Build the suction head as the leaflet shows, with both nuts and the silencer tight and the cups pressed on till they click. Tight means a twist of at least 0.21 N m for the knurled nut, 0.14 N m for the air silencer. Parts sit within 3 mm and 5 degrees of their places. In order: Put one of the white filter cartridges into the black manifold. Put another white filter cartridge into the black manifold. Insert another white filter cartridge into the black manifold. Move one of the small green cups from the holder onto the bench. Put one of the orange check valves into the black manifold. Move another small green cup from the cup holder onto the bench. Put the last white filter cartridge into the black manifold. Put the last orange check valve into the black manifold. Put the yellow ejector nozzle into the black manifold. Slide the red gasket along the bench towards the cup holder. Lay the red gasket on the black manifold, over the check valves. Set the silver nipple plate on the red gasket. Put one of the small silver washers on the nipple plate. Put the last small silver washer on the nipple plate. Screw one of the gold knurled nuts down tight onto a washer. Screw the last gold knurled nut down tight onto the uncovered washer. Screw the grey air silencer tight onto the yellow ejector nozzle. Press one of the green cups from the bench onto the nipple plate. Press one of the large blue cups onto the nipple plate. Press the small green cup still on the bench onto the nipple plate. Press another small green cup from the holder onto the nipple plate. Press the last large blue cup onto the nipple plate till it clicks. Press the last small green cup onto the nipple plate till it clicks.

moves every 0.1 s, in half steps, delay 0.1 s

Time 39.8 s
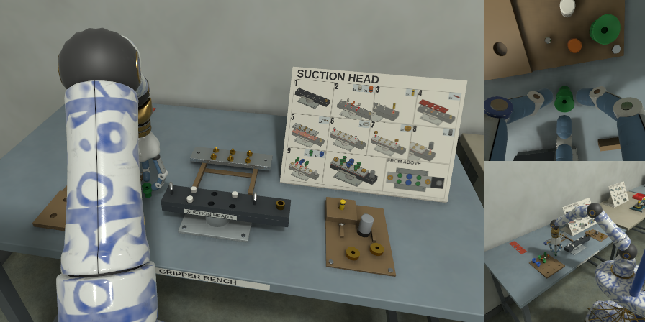C536 R440647435498600500576502565031t500476647i520512647m480512646e455545364

R472482514500452497500
R463484520498436499500
R459490522500430500500
R456496523501430498500
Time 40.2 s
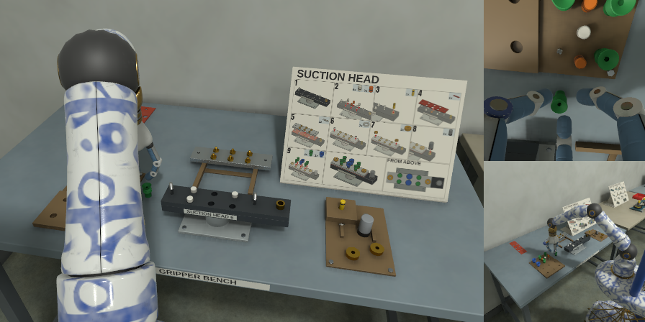C536 R434643437499600500550501587031t500476647i520512647m480512646e454547366

R461504519501438498500
R469512515500452500500
R483514510500470500500
R492514504500484500500
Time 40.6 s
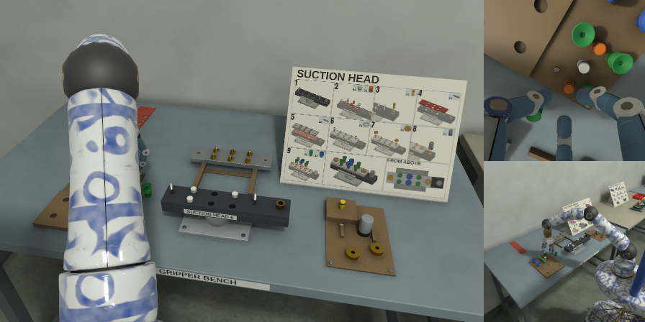C536 R427643441500600500511500599031t500476647i520512647m480512646e452552370

R497510500
R500504500500498500500
hold
hold
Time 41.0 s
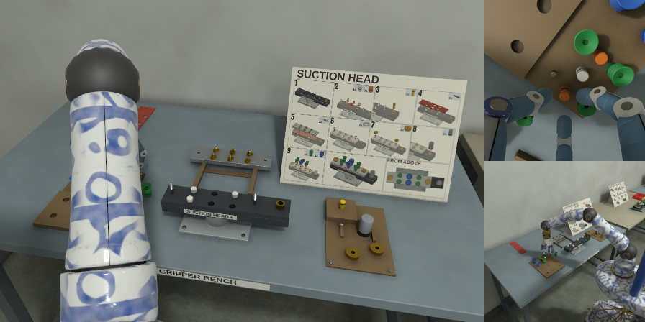C536 R425645442501600500499500600031t500476647i520512647m480512646e452554371

R500498500t500505500i496497500m504498500
R500500500
R500508500502500501500t500501500i499499500m501500500
R500516500t500504498i494496497m506497498
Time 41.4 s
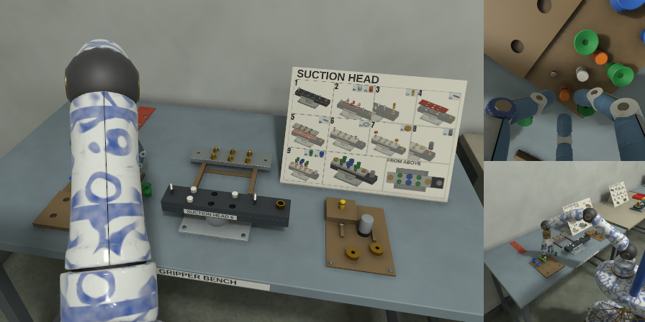C536 R425646442500600500499500600024t500480647i518510647m483510646e452554371

R500520500502500501500t500501500i499499500m501499500
R500522500t500504499i495497498m505497498
R500516500t500508497i490495495m509495495
R500510500t500499501i501501501m499501501
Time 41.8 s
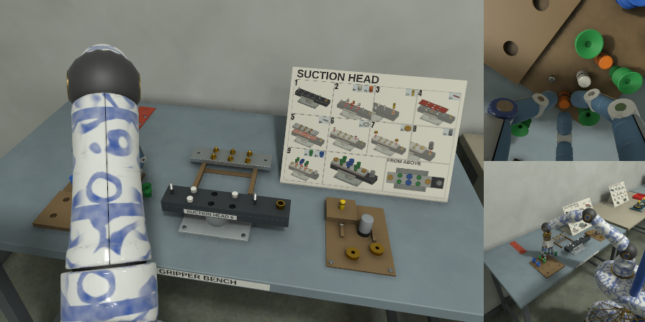C536 R425650442500600501499499600017t500483646i514508645m486508645e452555372

hold
Rt500495502i507504503m494503503
R500502500i503502501
Rm499500500
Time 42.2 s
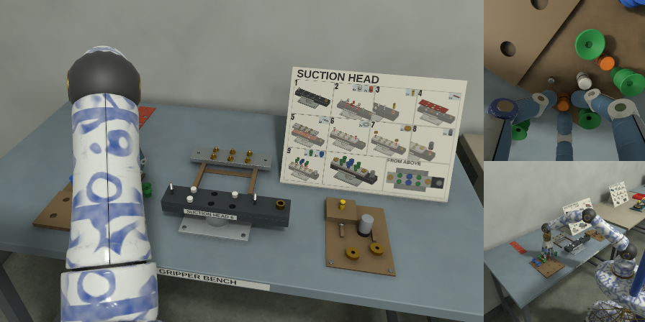C536 R425651442500600501499499600021t500481647i516509647m484509646e452555372

Rt500503500i497498500m502499500
Rt500505500i496497500m504498500
R500498500500502500500t500505500i495497500m504498500
Rt500505500i495497500m504498500
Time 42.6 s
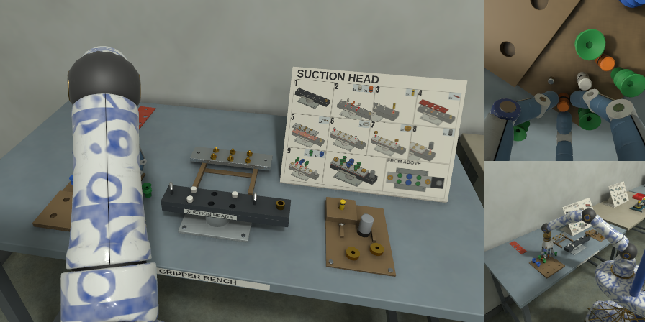C536 R425651442500600501499499600016t500484647i514508647m486508647e452556372

R500500500500500500500t500505500i495497500m504498500
Rt500501500i499499500m501500500
R500500500t500504497i494497496m506497496
R500496500t500508495i489494493m511494493
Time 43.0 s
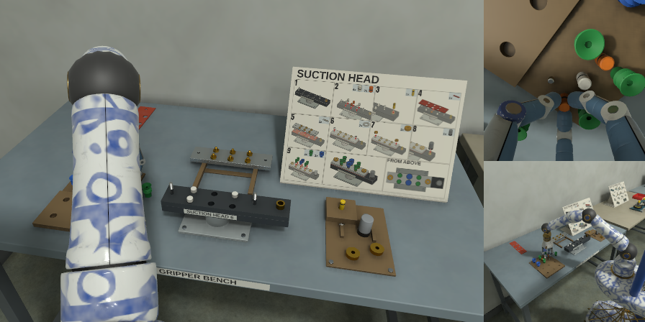C536 R425651442500600501500499600011t500487647i512506648m488507647e452556372

R500490500t500511494i486492491m514492492
R500480500m513492493
R503472500
R512462494
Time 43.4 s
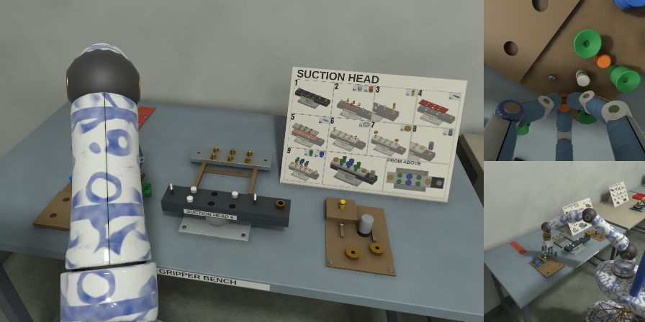C536 R425648442500600501500499600009t500488646i511506646m489506646e452555372

R525452489
R550450479500502500500
R570452472500504500500
R582458466500504500500
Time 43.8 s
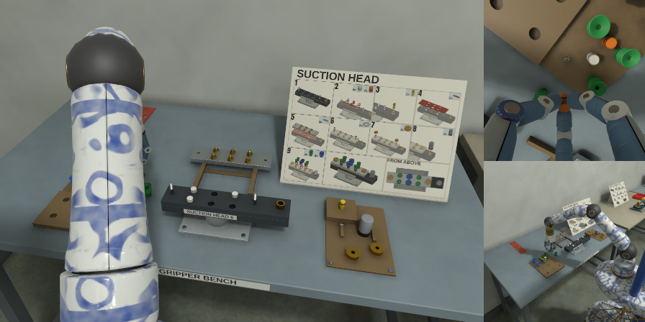C536 R433638439500600501501499600009t500488646i511506646m489506646e455548367

R586464464497504500500
R590470462497506500500
R591476460498506499500
R591480460498504499500
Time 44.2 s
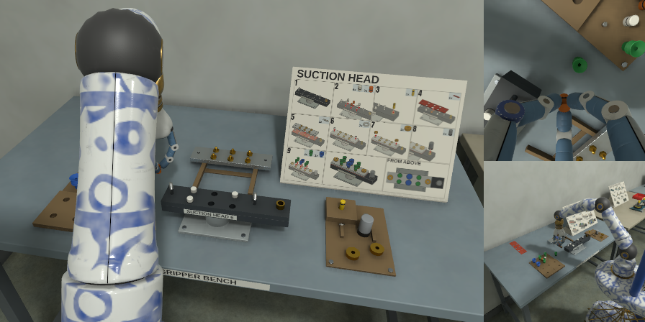C536 R451631431499600501504499600009t500488646i511506646m489506646e464538357

R590486462498504499500
R593492461498504499500
R590498462498504499500
R578506468
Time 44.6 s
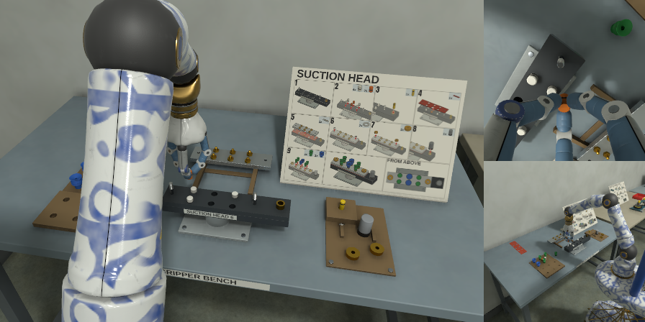C536 R469629423500600501507499600009t500488646i511506646m489506646e471532349

R560514475
R536518484498502499500
R519518491
R507512498
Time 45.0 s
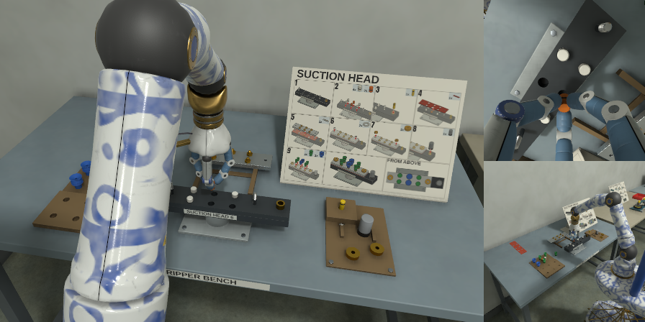C536 R482632417500600500508500600009t500488646i511506646m489506646e475531346

R503506500
R501502498
hold
hold
hold
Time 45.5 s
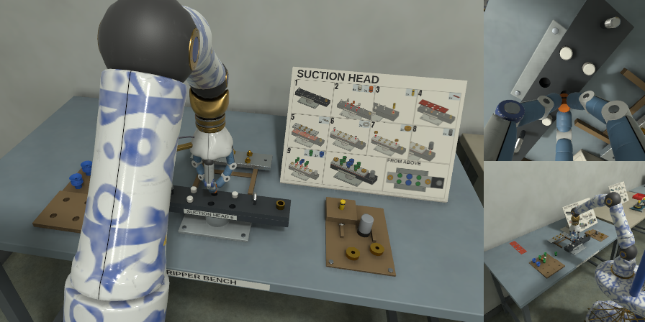C536 R483633417500600500509500600009t500488646i511506646m489506646e475531346

R500502503
R502504504
R502508504
R500508503
R499508502
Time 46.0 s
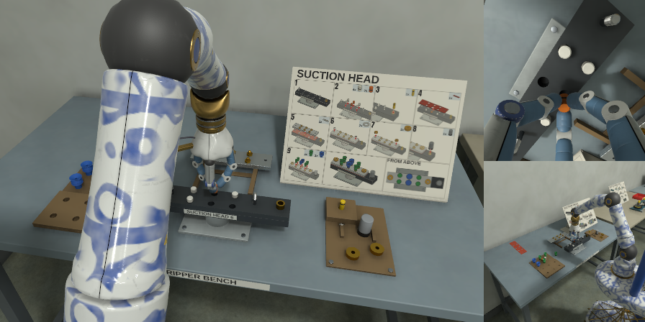C536 R483634418500600500509500600009t500488646i511506646m489506646e475532347

R500508500
R500508500
R500508500
R500508500
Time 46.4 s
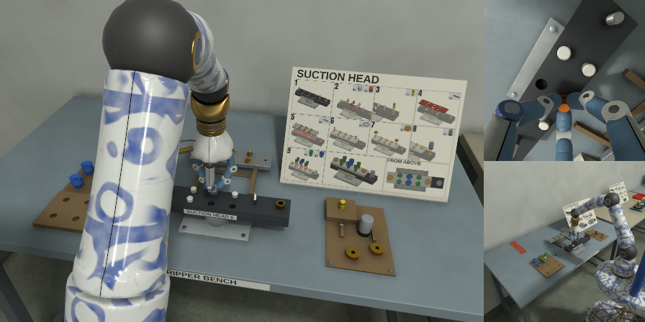C536 R483636418500600500509500600009t500488646i511506646m489506646e476532348

R500510500
hold
hold
R500500500
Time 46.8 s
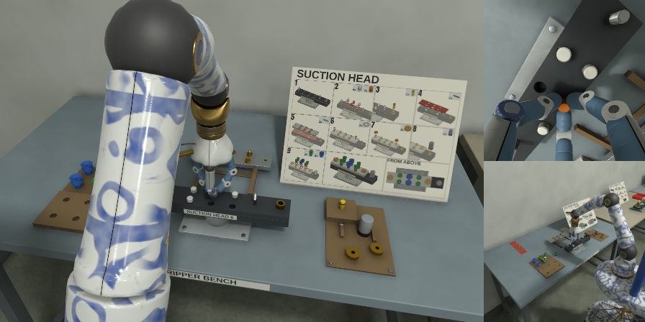C536 R483638418500600500509500600009t500488646i511506646m489506646e476533349

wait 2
Rt500505498i493497497m507497497
Rt500499500i499500500m501500500
Ri501500500m499500500
Rt500499500i501501500m499501500
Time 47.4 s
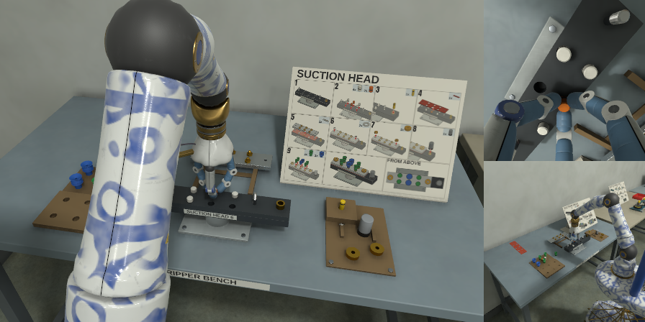C536 R483638418500600500509500600011t500486647i511506647m488507647e476533349

Rt500498499i502501499m498501499
Rt500497499i503502499m498501499
R500494500t500492500i508505500m493504500
R500488500t500491501i509505501m492505501
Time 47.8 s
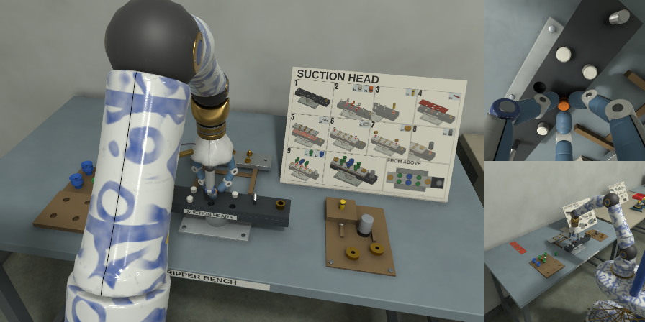C536 R483638418500600500509500600016t500484646i514507646m486508646e476533349

R500478500
R497470500
R486460502500502500500i501501500m499501500
R470454508500504500500
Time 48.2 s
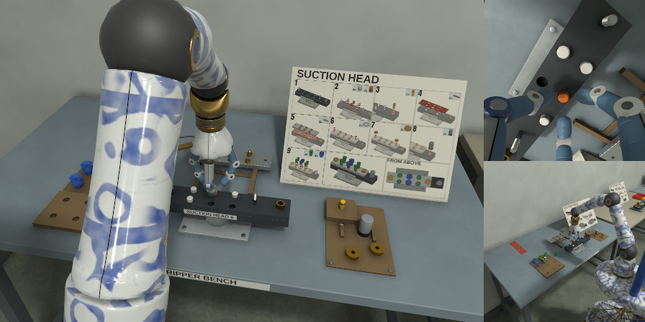C536 R482633418500600500509500600033t500476647i521512647m478512647e475532347

R444460516500508500500
R417474522499510502500
R402490525500512500500
R400500526500514500500
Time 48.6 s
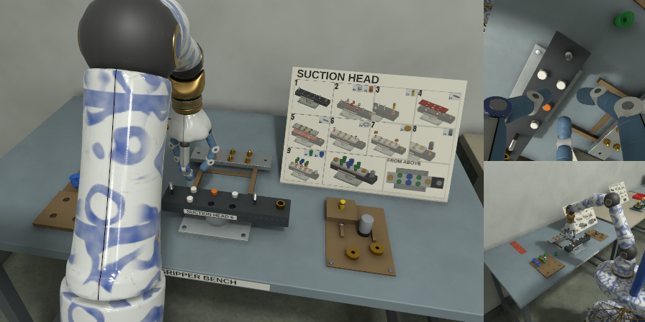C536 R469625422500600500515500599033t500476647i521512647m478512647e471531346

R398508527500514500500
R400514526500514500500
R398516525502514501500e468526534
R400518526502514501500e465528534
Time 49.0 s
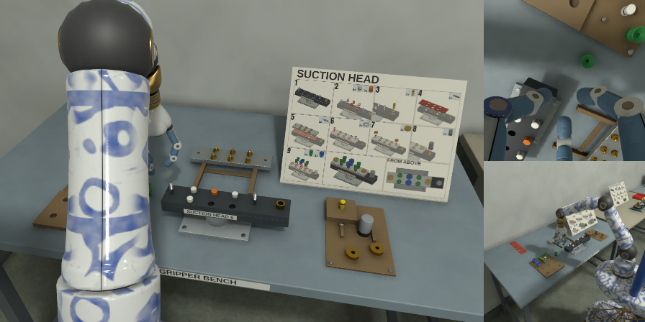C536 R447627428501600500525500597033t500476647i521512647m478512647e463534353

R401524527502514501500
R400528526502514501500
R404532524502512501500
R409534523502510501500
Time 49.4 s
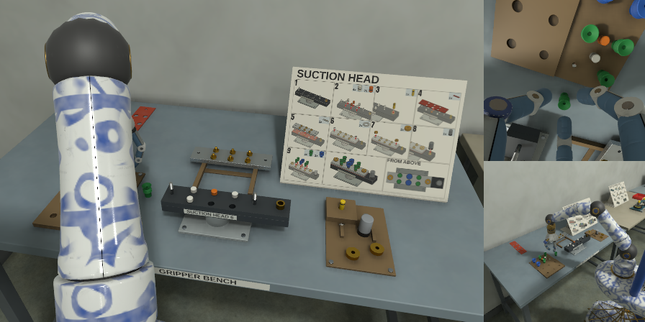C536 R425633433500600500536500593033t500476647i521512647m478512647e454542361

R421534519502508501500
R437532516502506501500
R460528511502504501500
R478524506
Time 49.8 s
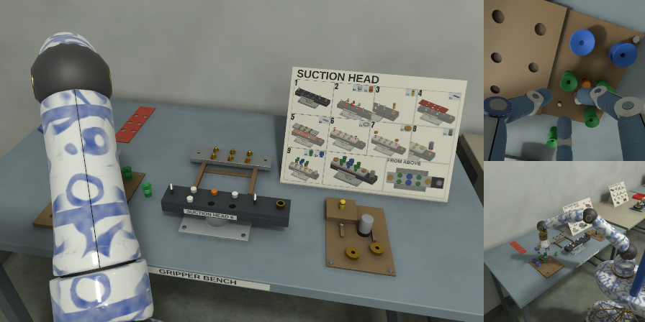C536 R410640437500600500541500591033t500475647i521512647m478512647e444551367

R492512504
R497504500
hold
hold
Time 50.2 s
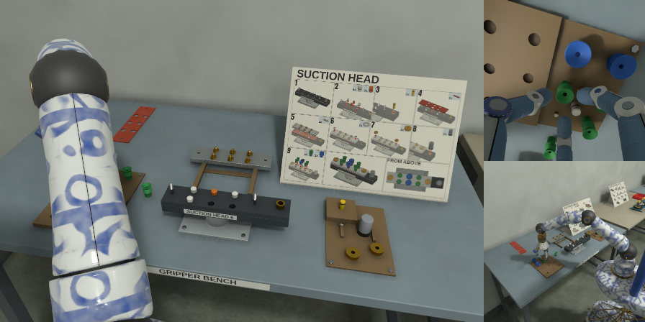C536 R408642438500600500541500591033t500475647i521512647m478512647e442554369

R502510501
R502522501500502500500
R502528501
R500526500
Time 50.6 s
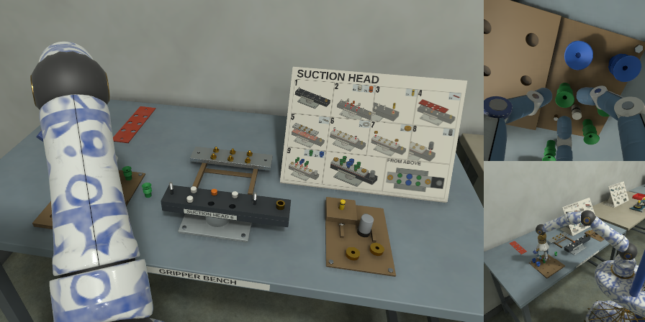C536 R408645438500600500542500591033t500475647i521512647m478512647e442555369

R500520500
R500514500
hold
hold
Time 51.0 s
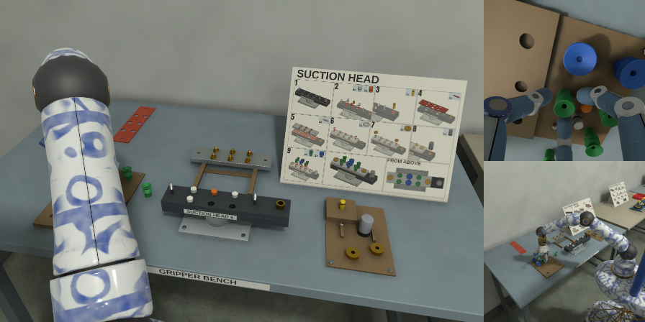C536 R408649438500600500542500591033t500475647i521512647m478512647e441556370

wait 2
Rt500503500i497499500m503498500
Rt500506500i495497500m505497500
hold
Rt500506500i495497500m505497500
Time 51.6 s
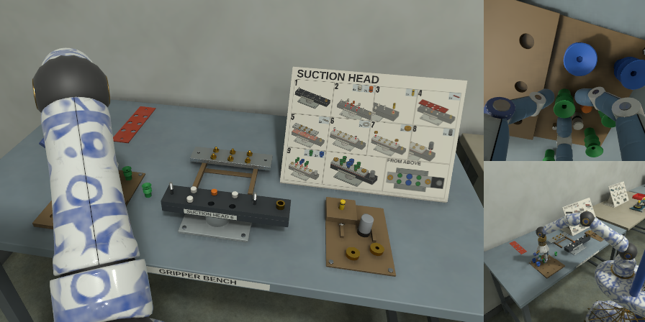C536 R408649438500600500542500591026t500480647i518511647m482511647e441556370

Rt500506500i495497500m505497500
Rt500506500i495497500m505497500
R500496500t500503498i495497497m505497497
R500492500t500508495i489494493m511494493
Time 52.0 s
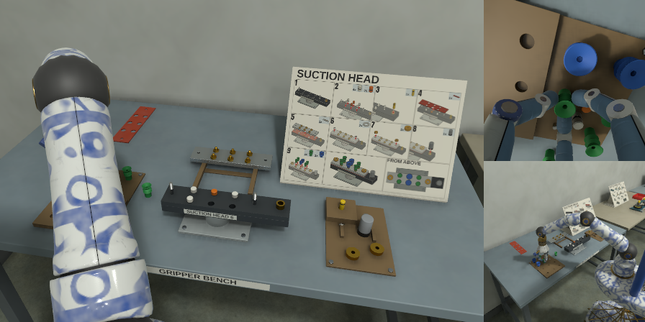C536 R408649438500600500542500591020t500483648i516509648m484509648e441556370

R500484500t500513493i483490490m516491490
R503476500t500513493i483490490m517491490
R512466504m516491491
R529460508i484491491
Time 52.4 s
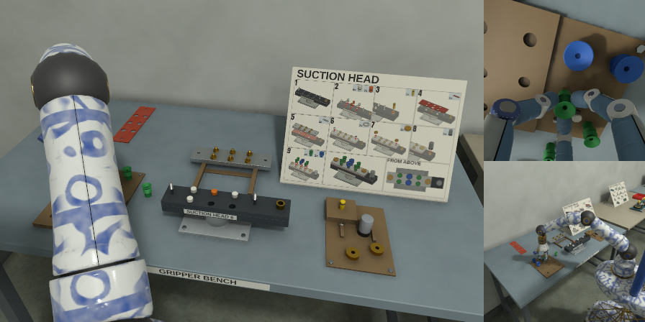C536 R408645438500600500542500591017t500484646i515508646m485508646e442555369

R553462519
R573470526
R585484530
R589498530
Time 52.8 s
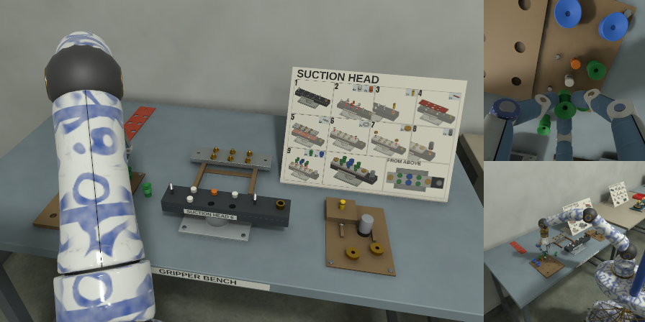C536 R421638442500600500542500591017t500484646i515509646m485508646e447552369

R588512529
R583526528
R563538522
R544542515
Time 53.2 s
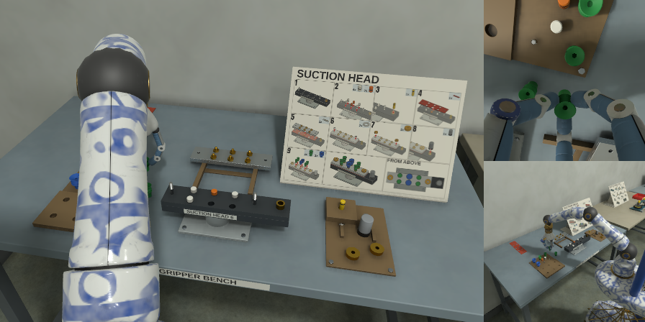C536 R439642448500600500542500591017t500484646i515509646m485508646e455554372

R522538506500498500500
R510528503
R502514501
R500504500
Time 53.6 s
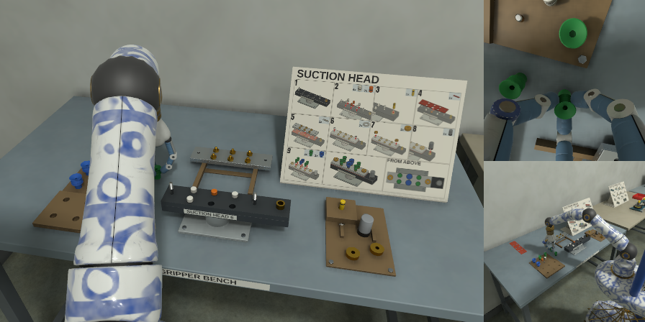C536 R443649450500600500541500591017t500484646i515509646m485508646e458558375

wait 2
R500500500
R500504500
R500508500503500500500
R500510500
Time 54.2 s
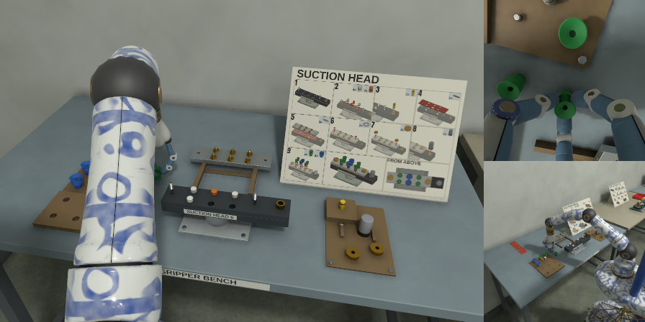C536 R443649450500600500541500591017t500484646i515509646m485508646e458558375

R498508499
hold
R500500500
hold
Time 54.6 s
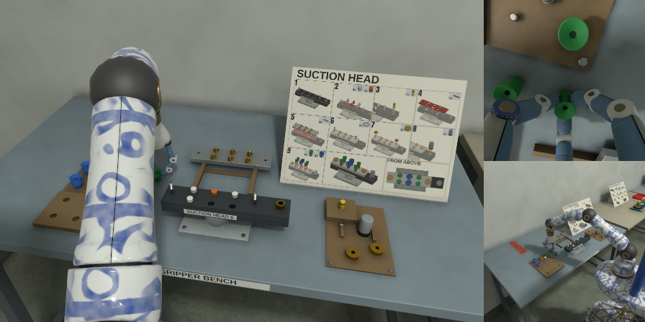C536 R443651450500600501541499591017t500484646i515509646m485508646e458558375

hold
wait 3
Rt500510495i486492492m514493492
R500500500500502500500t500504498i494496497m506497497
Rt500499500i501500500m499500500
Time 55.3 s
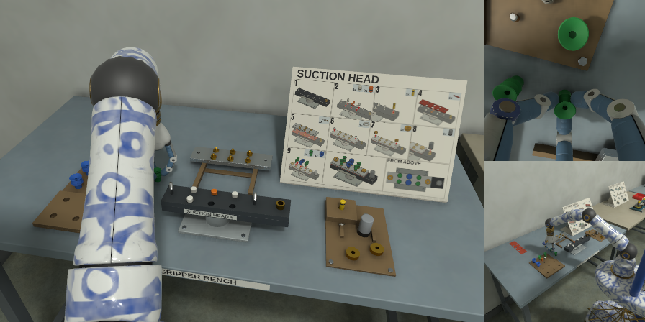C536 R443651450500600501541499591017t500484646i515509646m485508646e458558375

R500500500500500500500t500499500i501501500
Rt500499500i501501500m499501500
Rt500498500i502501500m499501500
R500494500t500496500i504502500m496502500
R500486500t500495500i504502500m496503500
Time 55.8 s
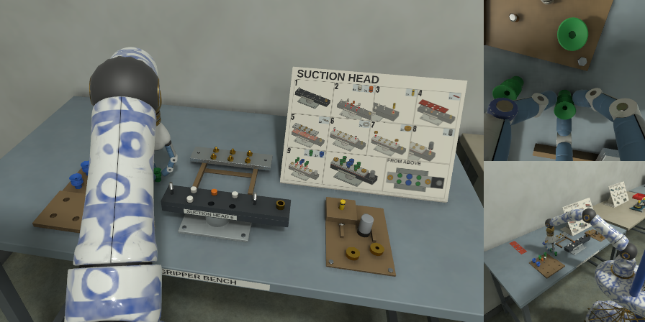C536 R443651450500600501542499591023t500481646i517510647m483510647e458558375

R500478500m497502500
R498472499500502500500
R485470497500512500500t500499500
R469470492500524500500
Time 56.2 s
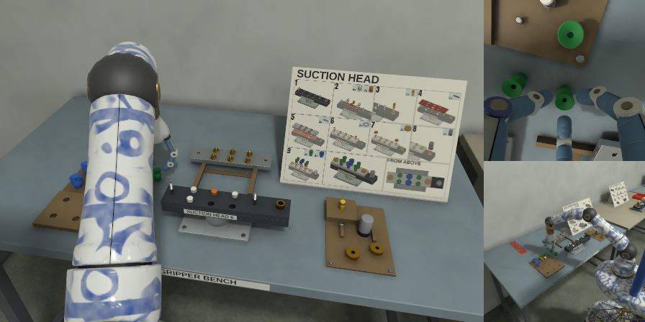C536 R443646450500600501543499590031t500477646i521512647m479512647e458557374

R448476487500536500500
R431482482498546499500
R425490480498550499500
R424496482500548500500
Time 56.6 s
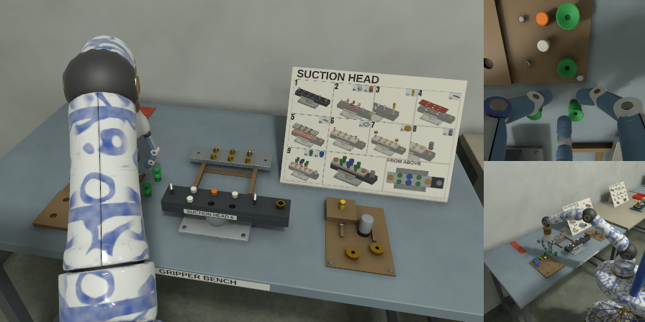C536 R431641447501600501567499574032t500476646i521512647m479512647e451554371

R437506484500542500500
R451514486499532502500
R469518492499520502500
R485518497500510500500
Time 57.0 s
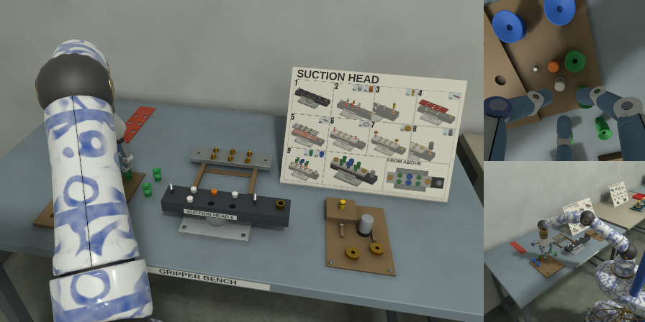C536 R418643444500600500585500552032t500476646i521512647m479512647e443556370

R494512498
hold
hold
hold
Rt500502500i499499500m501499500
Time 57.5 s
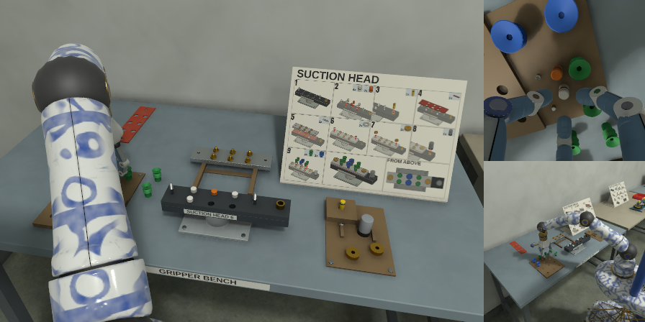C536 R417645443500600500586500550032t500476646i521512647m479512647e441557370

R500502500t500504499i495497498m505497498
R500508500t500502500i498499500m502499500
R498516499t500501499i497499499m502499499
R498522499t500506498i492496497m507496497
R500524500502500501500t500500501i499500500m501500500
